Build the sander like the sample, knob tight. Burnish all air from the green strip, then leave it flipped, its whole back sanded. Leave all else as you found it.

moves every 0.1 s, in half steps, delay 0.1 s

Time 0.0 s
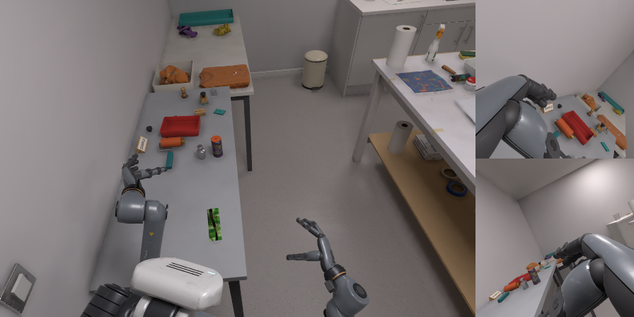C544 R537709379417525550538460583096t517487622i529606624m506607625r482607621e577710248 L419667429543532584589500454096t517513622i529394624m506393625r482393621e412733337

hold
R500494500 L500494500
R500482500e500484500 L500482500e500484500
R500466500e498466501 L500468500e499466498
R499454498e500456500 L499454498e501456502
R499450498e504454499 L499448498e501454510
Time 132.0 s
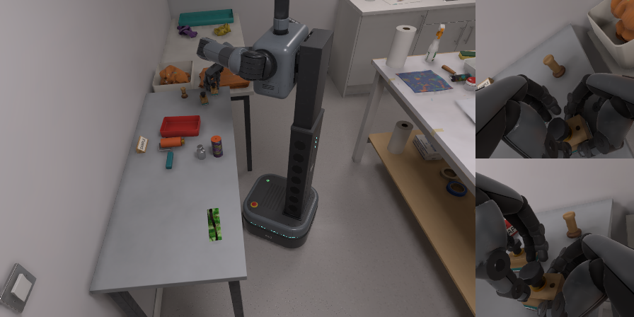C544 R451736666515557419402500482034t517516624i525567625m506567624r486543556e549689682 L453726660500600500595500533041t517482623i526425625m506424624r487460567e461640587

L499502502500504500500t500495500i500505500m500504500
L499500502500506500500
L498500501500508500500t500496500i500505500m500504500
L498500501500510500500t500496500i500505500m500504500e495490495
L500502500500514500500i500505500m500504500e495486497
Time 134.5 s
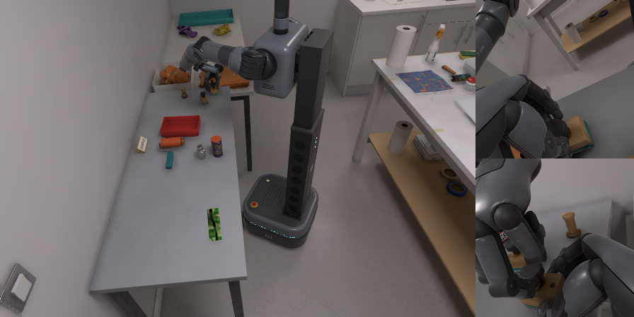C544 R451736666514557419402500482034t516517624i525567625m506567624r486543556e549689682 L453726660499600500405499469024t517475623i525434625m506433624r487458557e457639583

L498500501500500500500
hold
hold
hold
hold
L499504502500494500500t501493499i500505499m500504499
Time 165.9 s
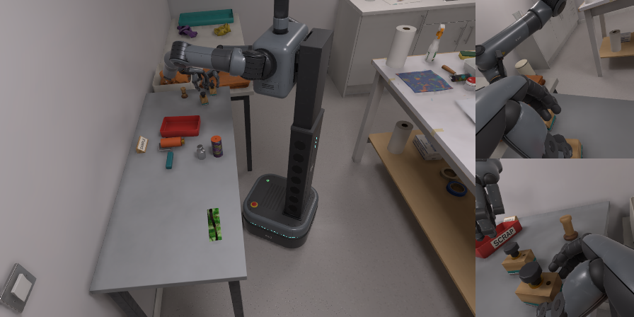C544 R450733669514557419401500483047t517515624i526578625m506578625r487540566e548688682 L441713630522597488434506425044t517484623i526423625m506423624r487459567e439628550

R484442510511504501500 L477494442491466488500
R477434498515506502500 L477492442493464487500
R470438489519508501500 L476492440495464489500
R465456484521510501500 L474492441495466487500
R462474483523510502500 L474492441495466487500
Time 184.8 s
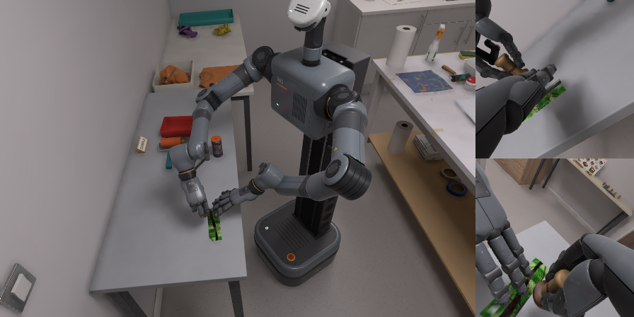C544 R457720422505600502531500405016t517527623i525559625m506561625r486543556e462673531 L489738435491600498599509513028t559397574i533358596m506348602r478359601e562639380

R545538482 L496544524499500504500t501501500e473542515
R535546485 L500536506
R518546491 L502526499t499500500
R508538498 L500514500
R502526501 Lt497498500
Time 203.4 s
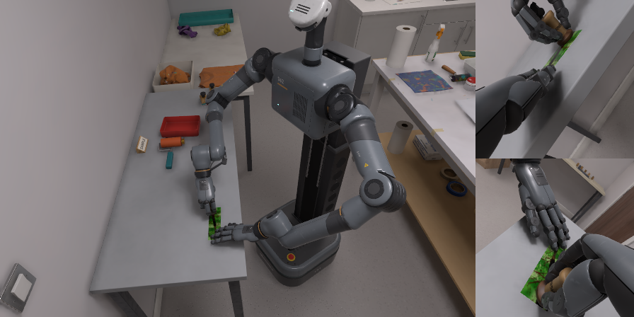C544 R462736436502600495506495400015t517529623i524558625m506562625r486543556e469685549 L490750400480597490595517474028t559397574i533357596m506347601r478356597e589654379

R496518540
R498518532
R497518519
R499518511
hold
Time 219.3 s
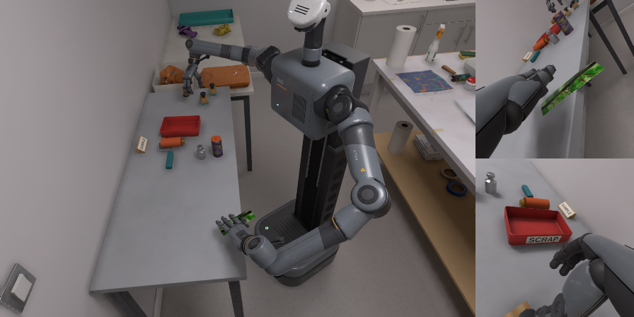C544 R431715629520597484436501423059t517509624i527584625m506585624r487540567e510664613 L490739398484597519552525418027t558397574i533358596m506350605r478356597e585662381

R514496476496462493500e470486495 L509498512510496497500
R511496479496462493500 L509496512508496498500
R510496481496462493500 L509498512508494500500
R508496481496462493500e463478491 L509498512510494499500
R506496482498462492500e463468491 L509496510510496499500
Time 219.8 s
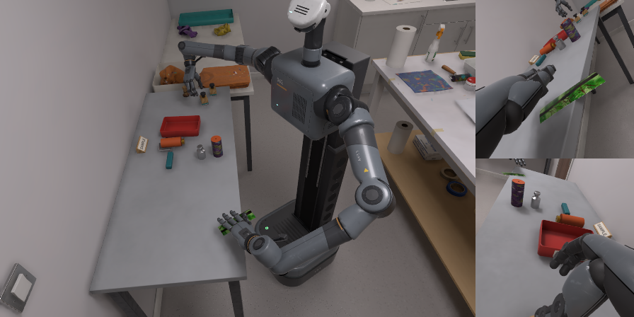C544 R435714623530595490468500405059t517509624i527584625m506585624r487540567e502661611 L493738401484595526556531423027t558397574i533358596m506350605r478356597e589663381

R504496484500462492500e462466489 L509496510508496500500
R504496484500464492500e464470489 L509498510508494500500
R506496484500464492500e468472490 L509498512508494500500
R506496484500462494500e475474490 L509496512509496502500
R506496484500462494500e475476490 L509496512511496501500
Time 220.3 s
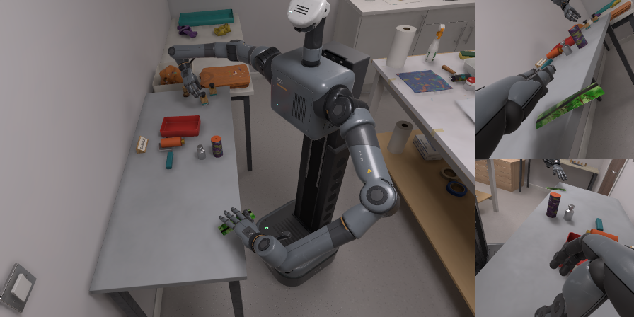C544 R436713619539592502502501400059t517509624i527584625m506585624r487540567e492653609 L495737405483593533560537429027t559397574i533358596m506350605r478356597e592664382

R506496482500462492500e476478488 L509498512510496499500
R506496482502462491500e480476489 L509498512508496500500
R506496484502462493500e485470491 L509498512508494500500
R506496484502464493500e485472491 L509496512509494502500
R506494484502464493500e485474491 L511496510509496502500
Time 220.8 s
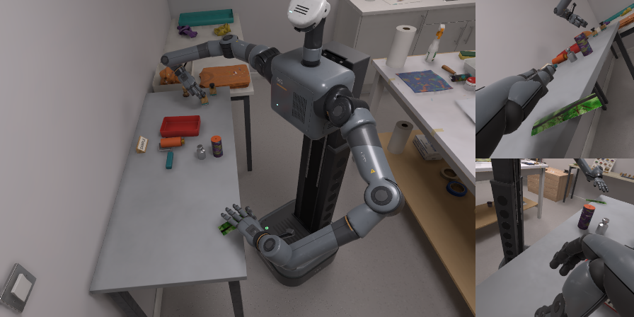C544 R439711615541589519541501409059t517509624i527584625m506585624r487540567e485644605 L498736408480589541563544436027t558397574i533358596m506350605r478356597e597665383

R503496487505462495500e485480491 L509496510509496502500
R499496490505462495500e490484494 L509498512511494501500
R498496492505462495500e490490494 L509498512509494502500
R497496495507462496500e490488494 L509498512509496502500
R495496495507462496500 L509496512509496502500
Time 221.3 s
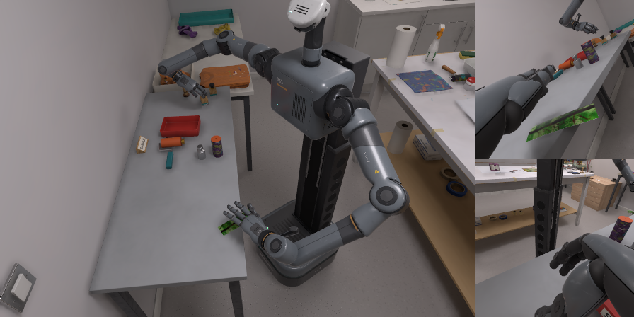C544 R439710613537586535567501426059t517509624i527584625m506585624r487540567e483641604 L500735411477585547565549442027t559397574i533358596m506350605r478356597e600666384

R493496498505462497500 L509496512509496502500
R493496498506462498500 L509496512509496502500
R492496500508464498500e499484496 L509498512509494502500
R492496500508464498500e495482495 L509498512509494502500
R492496500508462498500e497482497 L509498512509496502500
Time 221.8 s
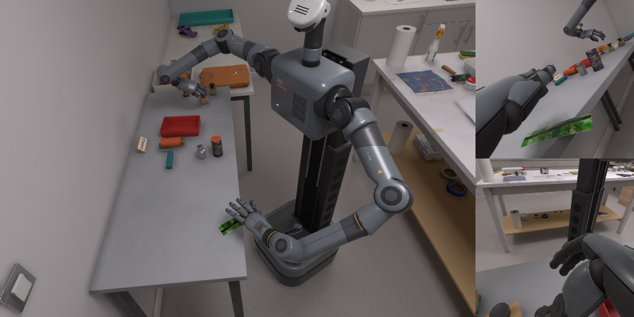C544 R437709613524582552589503454059t517509624i527584625m506585624r487540567e482638603 L502734415473581552566555449027t558397574i533358596m506350605r478356597e604667386

R490496503508462498500 L509498512509496502500
R490496503508462498500 L509496510507496502500
R491496504508462498500 L509498510507496502500
R491498506508462498500 L506498509506496500500
R489498505508464500500 L506498507506498500500
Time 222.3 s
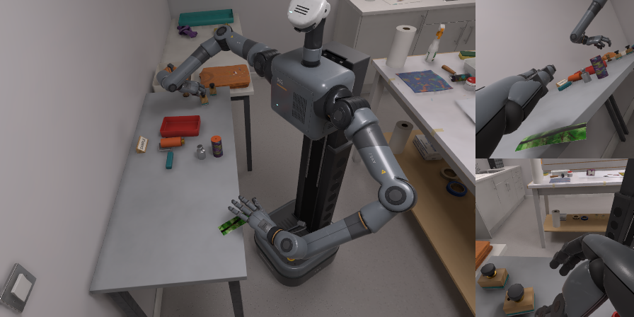C544 R433708614505578563599503489059t517509624i527584625m506585624r487540567e482635603 L504733418469576557567560456027t559397574i533358596m506350605r478356597e608668388

R487496505508462500500 L503498505504498501500
R487496505506462498500 L503500505504498501500
R489496507506464498500 L503500505504498501500
R489496507506466500500 L503498505502498501500
R491498506506470500500 L503498503
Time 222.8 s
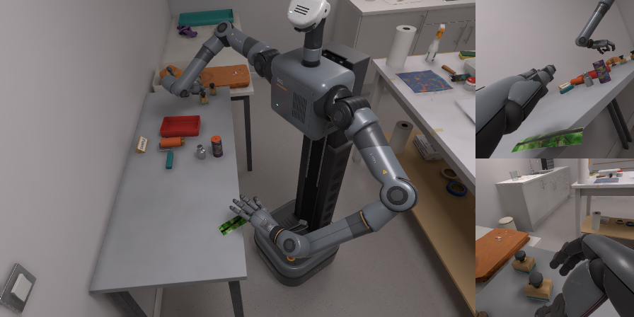C544 R429707616481573566596501527059t517509624i527584625m506585624r487540567e484628603 L506733420468573560568562461027t559397574i533358596m506350605r478356597e609669389

R493498506506478498500
R495498505504486499500
L500500500502500499500
hold
hold
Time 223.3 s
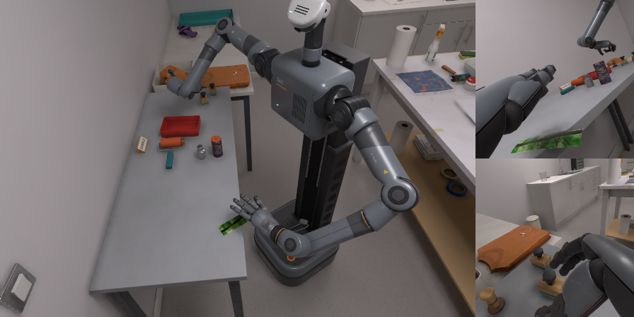C544 R427707617471571565591500541059t517509624i527584625m506585624r487540567e485626603 L506733420467573560568563461027t559397574i533358596m506350605r478356597e610669389

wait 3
R501500502
hold
R502500501
hold
Lm500499498
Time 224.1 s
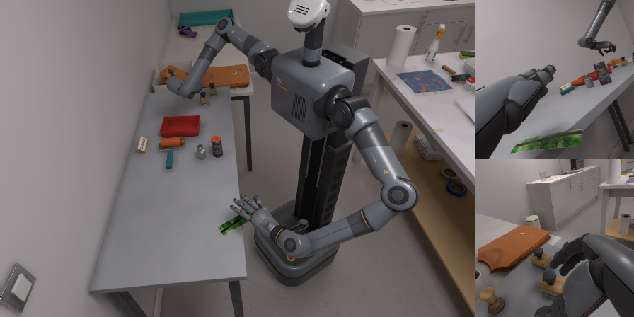C544 R427707618471571565591500541059t517509624i527584625m506585624r487540567e485626603 L506733420467573561568563461027t559397574i533358596m506350605r478356597e610669389

Lt504502501i500502502m500503502
Lt518518511i499510511m500527517r501511510
Lt521547529i498520519m500574514r505551523
Lt500575544i497529522m500597479r508591502
Lt458591541i497528518m500574455r507589463
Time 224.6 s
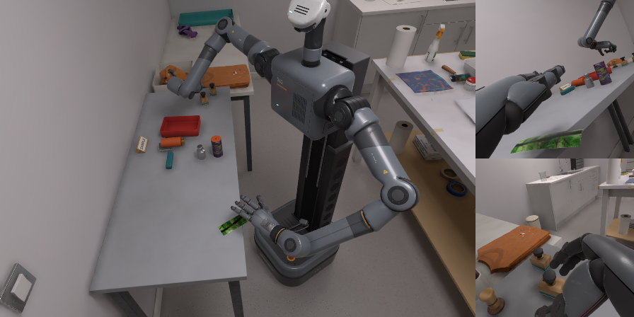C544 R428707618471571565591500541059t517509624i527584625m506585624r487540567e485626603 L506733420467573561568563461022t574412584i532366606m506381624r480371610e610669389

Lt443574523m500533458r504553447
Lt456544506
Lt479522497m500502493
Lt488509497m500501495
Lm500500496
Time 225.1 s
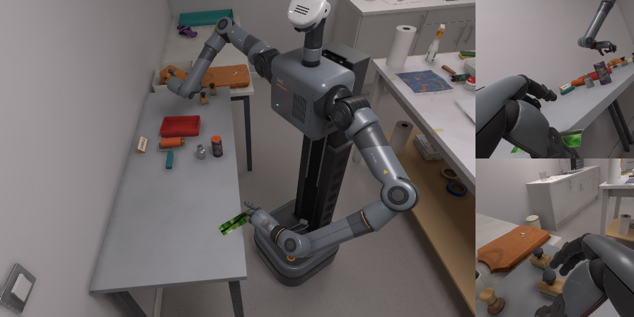C544 R428707618471571565591500541059t517509624i527584625m506585624r487540567e485626603 L506733420467573561568563461066t524509623i529396624m506456579r487460567e610669389

hold
hold
hold
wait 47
L500502500t500489502i499505501
L500504500501498502500t500483502i499511501
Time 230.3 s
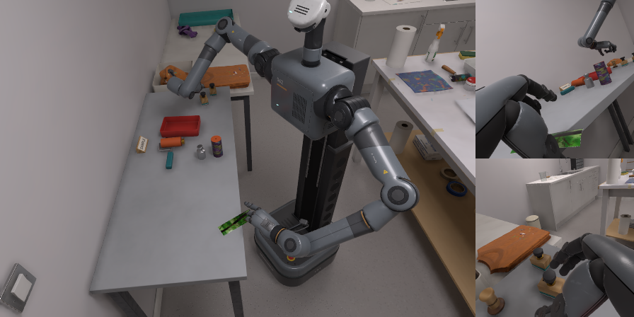C544 R428707618471571565591500541059t517509624i527584625m506585624r487540567e485626603 L506733420467573561568563461070t517513622i529396624m506456575r487460567e610669389

L500506500503498503500t500483501i499511500
L498508499505498503500t500488500i499508499
L498512499507496502500t500489500i499507499
L496516499507494504500t500487500i499511500
L495520497510494506500t500485500i499512500
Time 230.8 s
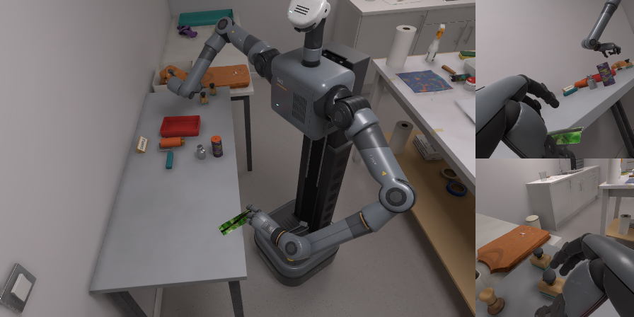C544 R428707618471571565591500541059t517509624i527584625m506585624r487540567e485626603 L505735420464569562567566466040t517490624i527412625m506456575r487460567e610672390

L495522497512494505500i499512500
L496522499512494505500i499512500
L492522502510494506500t500499499i499506499m500500499
L487518507507494504500t500504500i500502500m500501500
L487512514507496502500t500502500i500501500m500501500
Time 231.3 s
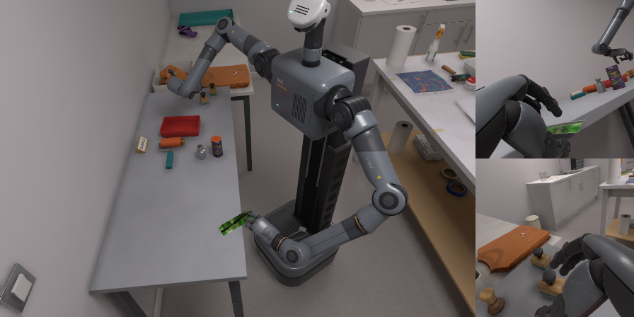C544 R428707618471571565591500541059t517509624i527584625m506585624r487540567e485626603 L503741420457561567565572476019t517478623i526429625m506456575r487460567e608680394

L488506516t501491499i499511498m500500499r500500499
L488502518t500499500i500502500m500499500r500500501
L488500518t500495499i500504499r500500499
L490500517t499503501i500495501m500500501r500500501
L489500515
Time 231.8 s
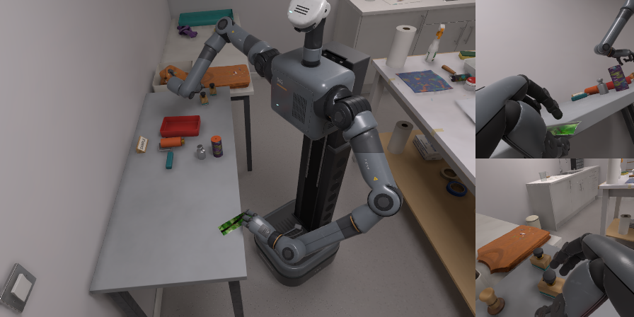C544 R428707618471571565591500541059t517509624i527584625m506585624r487540567e485626603 L499742425456559568565573479015t517476623i525433624m506456575r487460566e606684397

L491500513
L492498510
L496498507
L499500504
hold
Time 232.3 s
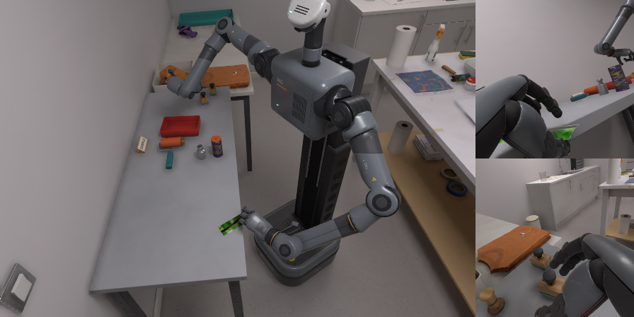C544 R428707618471571565591500541059t517509624i527584625m506585624r487540567e485626603 L498741427456559567565573479019t516478624i526430625m506456575r487460567e605685397

hold
hold
L500496500t500492500i499504500
L500492500
L500492500i500505500
L500492500t501494500i500505500
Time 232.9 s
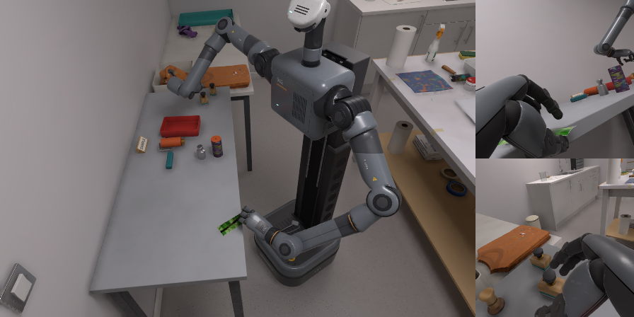C544 R428707618471571565591500541059t517509624i527584625m506585624r487540567e485626603 L498741427456559567565573479010t516472624i525433625m506456575r487460567e605685397

L500490500t500495500i499505500
L499490498t500495500i499505500
L500492500t500494500i500505500
L500492500t500494500i499505500
L500492500t500494500i499505500
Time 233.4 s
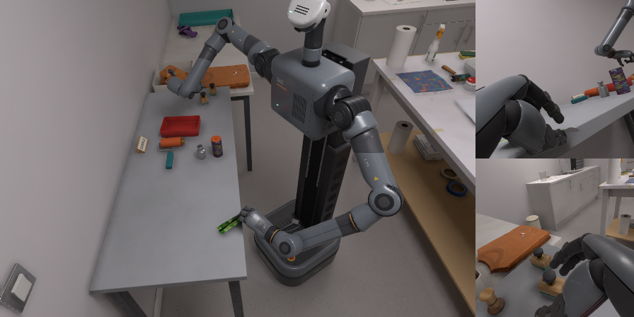C544 R428707618471571565591500541059t517509624i527584625m506585624r487540567e485626603 L498738427456559567565573479000t517463624i525441625m506456575r487460567e606683396

L500490500t500494500i499505500
L500490500t500494500i499506500
L500492500t500494500i499506500
L498492501496500499500t500495499i499507499
L496492501493500496500i500505499
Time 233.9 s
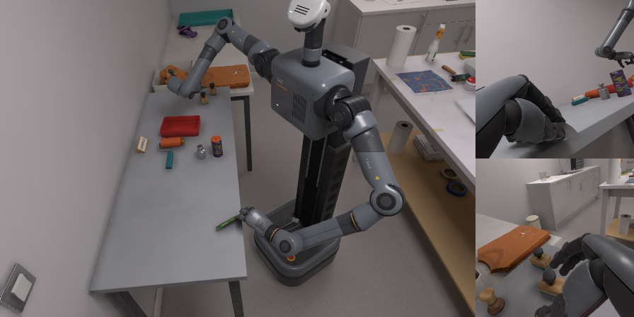C544 R428707618471571565591500541059t517509624i527584625m506585624r487540567e485626603 L498736427456559567565573478000t516459625i524446626m506456575r487460567e607682396

L490486503485500491500t501490497i499509497m500500499r500500499
L484482502478500485500t502486496i499513496m500500497r500500497
L480480503473500482500t503483495i499514495
L476482504470500481500m500500497r500500497
L474484505470500479500m500500497r500500497
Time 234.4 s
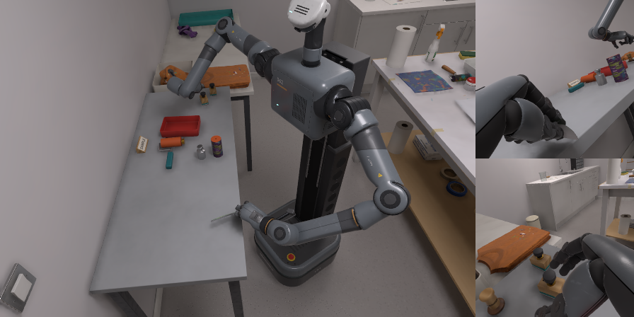C544 R428707618471571565591500541059t517509624i527584625m506585624r487540567e485626603 L494733428464575555573560466000t514458625i524448626m506456573r487460565e606675390

L474486503470500479500t504484495i499514494m500500497r500500497
L472490503468500481500m500500497r500500497
L472492503468500481500m500500497r500500497
L472492503470500479500m500500497
L470494506470500479500m500500497r500499497
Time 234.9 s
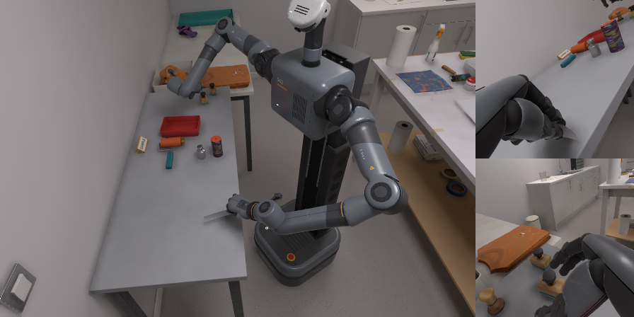C544 R428706618471571565591500541059t517509624i527584625m506585624r487540567e485626603 L487731428482595527582530451000t514456624i524448625m506456568r487460560e589655379

L469496506470500481500m500500497
L469496506470500481500m500500497
L470498506470500479500m500500497r500499499e376390518
L470500506470500479500e368386541
L472502505468500479500m500500498r500499499e366388564
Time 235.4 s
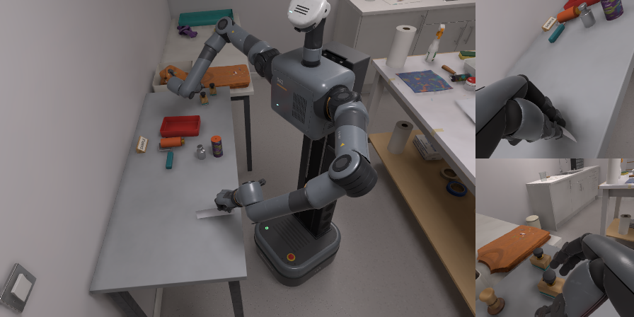C544 R428706617471571565591500541059t517509624i527584625m506585624r487540567e485626603 L480731428498600503585503447000t514456624i524448625m506455565r487458557e566634379

L474504503467500478500r500499499e370394588
L478506502467498478500e382414601
L480508503468498479500e396436610
L486512504468500479500
L491514504468500479500
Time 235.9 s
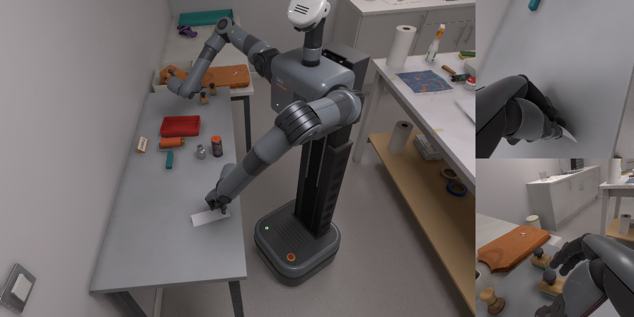C544 R427707618471571565591500541059t517509624i527584625m506585624r487540567e485626603 L474733428517595474583471451000t514456624i524448625m506455564r486457556e534610401

R500498500 L491512504470500481500e444492587
L493512504473500484500e459506566
L497510503482500488500
L501508502490502492500
L501504502495500497500
